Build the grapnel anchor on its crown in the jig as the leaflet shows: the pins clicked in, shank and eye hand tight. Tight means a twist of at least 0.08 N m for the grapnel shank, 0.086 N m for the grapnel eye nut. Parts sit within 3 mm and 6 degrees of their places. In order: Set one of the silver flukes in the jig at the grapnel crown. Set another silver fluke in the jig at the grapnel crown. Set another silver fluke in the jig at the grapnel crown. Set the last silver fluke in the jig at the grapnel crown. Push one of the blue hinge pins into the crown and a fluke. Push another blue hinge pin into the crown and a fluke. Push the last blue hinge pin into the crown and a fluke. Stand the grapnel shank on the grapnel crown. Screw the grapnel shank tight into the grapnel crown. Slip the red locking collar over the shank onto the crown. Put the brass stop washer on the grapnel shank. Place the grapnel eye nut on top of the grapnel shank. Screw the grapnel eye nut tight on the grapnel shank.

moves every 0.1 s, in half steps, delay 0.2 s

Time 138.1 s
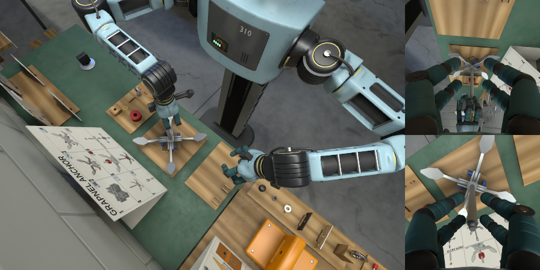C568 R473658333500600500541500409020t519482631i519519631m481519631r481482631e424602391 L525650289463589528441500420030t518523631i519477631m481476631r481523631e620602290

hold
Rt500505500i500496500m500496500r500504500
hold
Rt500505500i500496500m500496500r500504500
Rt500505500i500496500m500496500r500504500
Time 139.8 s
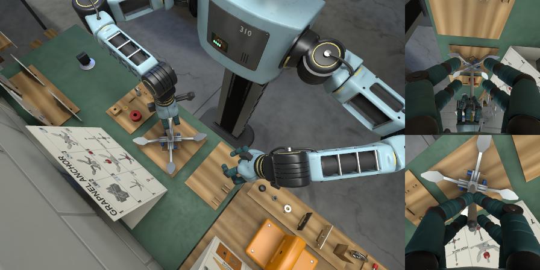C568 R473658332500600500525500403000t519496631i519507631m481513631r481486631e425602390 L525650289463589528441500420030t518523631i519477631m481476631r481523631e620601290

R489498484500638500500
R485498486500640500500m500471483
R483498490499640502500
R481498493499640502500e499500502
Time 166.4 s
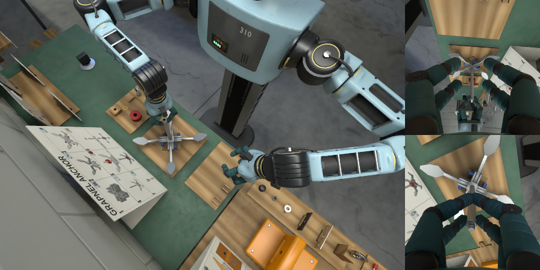C568 R467659335500600500589500546000t519495629i519505630m481511631r481486631e422605397 L525650289463589528441500420030t518523631i519477631m481476631r481523631e620602290

R499496502t500509493i500479485m500476485r500525486
Rt500486501i500509499m500504498r500499498
R498490503t500473502i500531501m500524500r500479500
R500470504t500470502i500534502m500528500r500475500
R499452506498498499500m500525500r500477500
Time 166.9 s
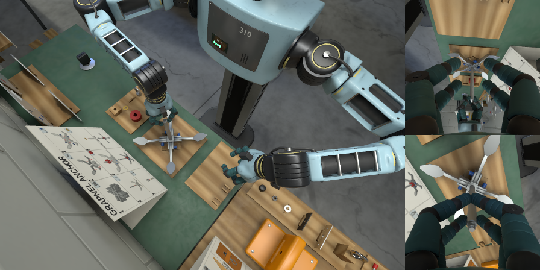C568 R467659335500600500588500547001t519489629i519506629m481514630r481485630e422605397 L525650289463589528441500420030t518523631i519477631m481476631r481523631e620602290

R484450516498490499500t500490500m500512500r500489500
R463460532500478500500m500503500r500497500
R429484558500458500500
R402510577500440500500
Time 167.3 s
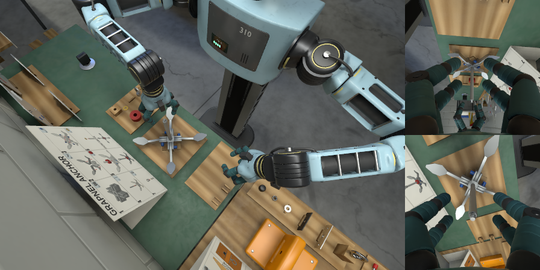C568 R465652336500600499587500550058t519463631i519537631m481539631r481462631e421603398 L525650289463589528441500420030t518523631i519477631m481476631r481523631e620602290

R392544585503428499500
R398572579502424501500e498516617
R411600568502422501500e506518596
R422618558501424503500
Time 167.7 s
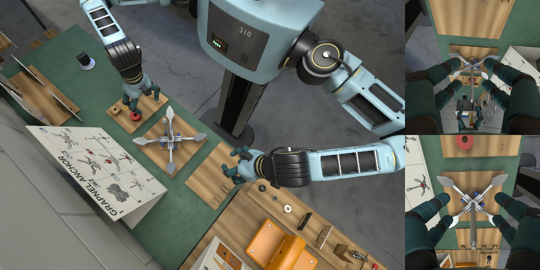C568 R449655349501600499563500578059t519462631i519538631m481538631r481462631e418603416 L525650289463589528441500420030t518523631i519477631m481476631r481523631e620602290

R437630549501430503500
R449630540499442502500
R468612527499464502500
R485586514499482502500
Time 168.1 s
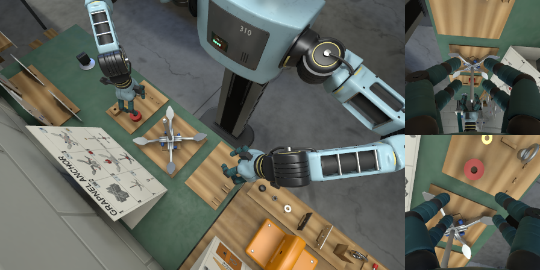C568 R435676358501600500523500597060t519462631i519538631m481538631r481462631e419607431 L525650289463589528441500420030t518523631i519477631m481476631r481523631e620601290

R497550505
hold
hold
hold
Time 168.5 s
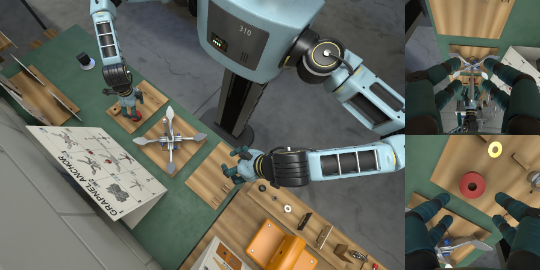C568 R432690361501600500511500599060t519462631i519538631m481538631r481462631e420611433 L525650289463589527441500420030t518523631i519477631m481476631r481523631e620601290

hold
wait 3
R503500499
hold
hold
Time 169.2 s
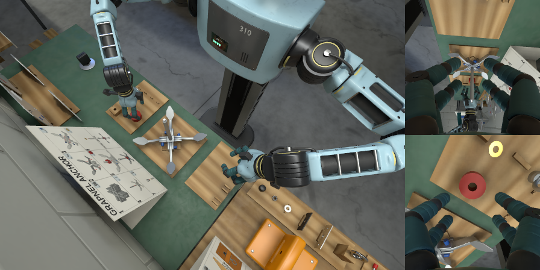C568 R432690361500600500511500599060t519462631i519538631m481538631r481462631e420612433 L525650289463589528441500420030t518523631i519477631m481476631r481523631e620601290

hold
R501516503
R501536503
R501550503
R501554503
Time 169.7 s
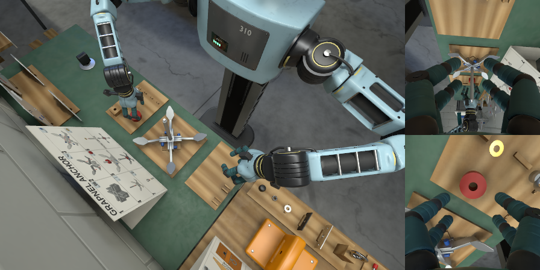C568 R432691360500600500511500599060t519462631i519538631m481538631r481462631e420612432 L525650289463589527441500420030t518523631i519477631m481476631r481523631e620601290

R501552503
R502546504
R501528503
hold
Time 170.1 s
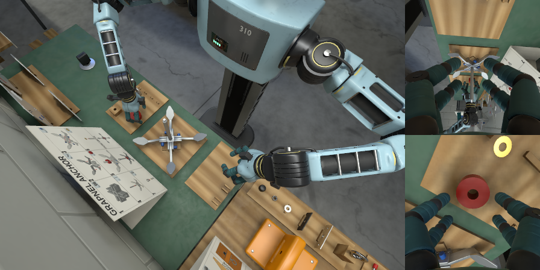C568 R432700361500600500511500599060t519462631i519538631m481538631r481462631e421615430 L525650289463589527441500420030t518523631i519477631m481476631r481523631e620601290

hold
hold
Rt500506500i500494500m500494500r500506500
Rt500512500i500488500m500488500r500512500
Rt500512500i500488500m500488500r500512500
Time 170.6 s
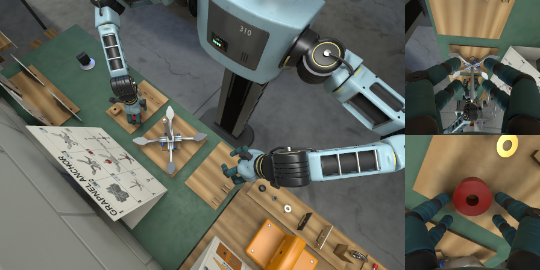C568 R432704361500600500511500599060t519462631i519538631m481538631r481462631e421617429 L525650289463589527441500420030t518523631i519477631m481476631r481523631e620601290

Rt500511500i500489500m500488500r500512500
Rt500504499i500492499m500494499r500506499
Rt500512496i500479494m500484495r500515495
Rt500520493i500468488m500475490r500524490
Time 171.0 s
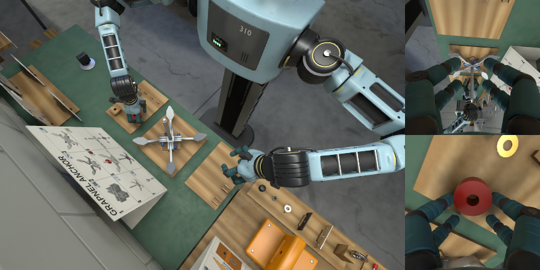C568 R432704361500600500511500599044t519471632i519531631m481527631r481474631e421617429 L525650289463589528441500420030t518523631i519477631m481476631r481523631e620601290

Rt500521493i500467488m500477490r500523490
Rt500525492i500464486m500482492r500518492
Rm500491496r500509496
Rr500508497
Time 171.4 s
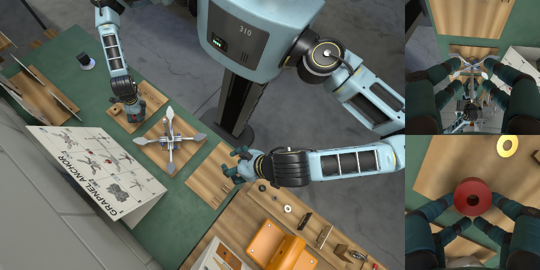C568 R432704361500600500511500599042t519472631i519530631m481506624r481493624e421617429 L525650289463589528441500420030t518523631i519477631m481476631r481523631e620601290

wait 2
R502482501
R502462501e495480504
R500432500
R503404499500498500500
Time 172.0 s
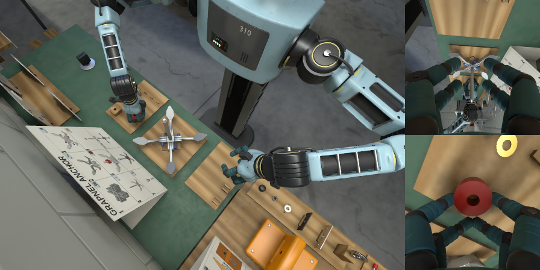C568 R432703361500600500511500599041t519472631i519530631m481506625r481494625e421617430 L525650289463589528441500420030t518523631i519477631m481476631r481523631e620601290

R516382489500484500500
R533370475500466500500
R550370458502446501500
R561372448503432499500
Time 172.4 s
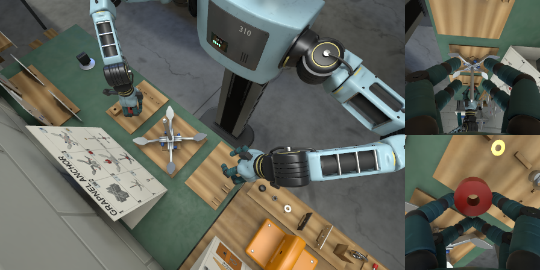C568 R434686359500600499506501600041t519472631i519530631m481506625r481494625e420611432 L525650289463589528441500420030t518523631i519477631m481476631r481523631e620602290

R567374442503426499500
R569374441501424498500e493460417
R574378441500428500500e499454407
R580388443500434500500
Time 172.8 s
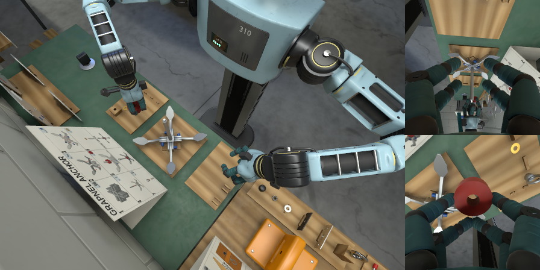C568 R444663350500600500466500594041t519472631i519530631m481506625r481494625e418606424 L525650289463589528441500420030t518523631i519477631m481476631r481523631e620602290

R596418443500450500500
R608450447500468500500
R600482456
R580504470499494497500
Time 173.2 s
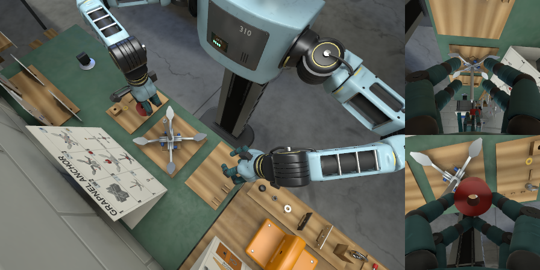C568 R459645339500600500434499575041t519472631i519530631m481506625r481494625e419598407 L525650289463589527441500420030t518523631i519477631m481476631r481523631e620602290

R549520484
R524528495
R506522501
hold
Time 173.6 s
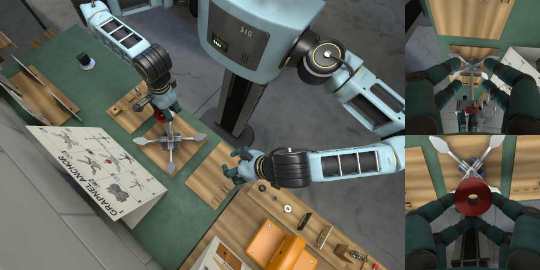C568 R472647334500600501431500572041t519472631i519530631m481506625r481494625e423598393 L525650289463589528441500420030t518523631i519477631m481476631r481523631e620602290

R501502503
hold
R501498503499500502500
hold
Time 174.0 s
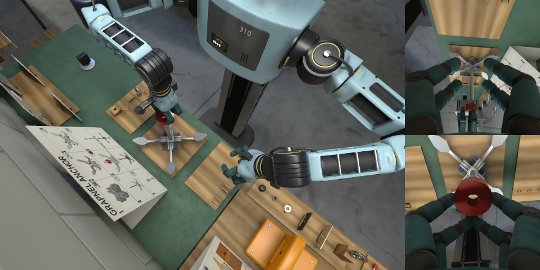C568 R472649334501600500431500572041t519472631i519530631m481506625r481494625e423600392 L525650289463589528441500420030t518523631i519477631m481476631r481523631e620602290

hold
R501502503
R502506501
R502510501
R501512503
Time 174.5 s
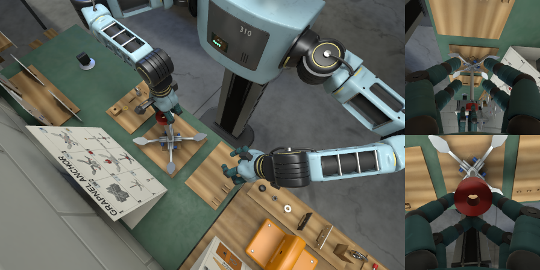C568 R472649334500600500431500572041t519472631i519530631m481506625r481494625e424600392 L525650289463589528441500420030t518523631i519477631m481476631r481523631e620602290

R501512503
R500510504
R500508504
R500508504
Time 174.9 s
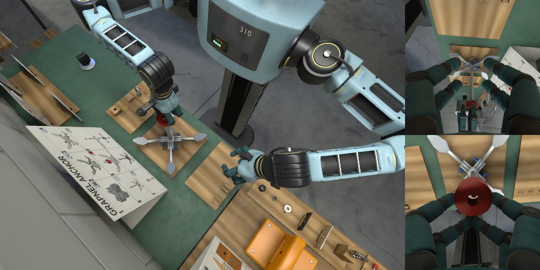C568 R473652333500600500431500572041t519472631i519530631m481506625r481494625e424601392 L525650289463589528441500420030t518523631i519477631m481476631r481523631e620602290

R501508503
R501508503
hold
R501502503
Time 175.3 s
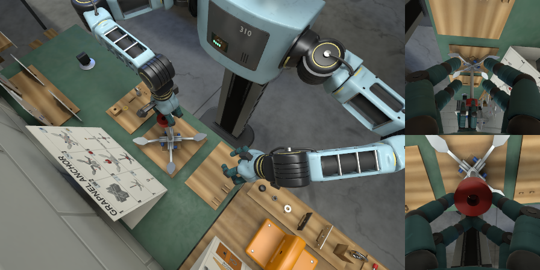C568 R473654334500600500431500572041t519472631i519530631m481506625r481494625e424602392 L525650289463589528441500420030t518523631i519477631m481476631r481523631e620602290

hold
hold
hold
hold
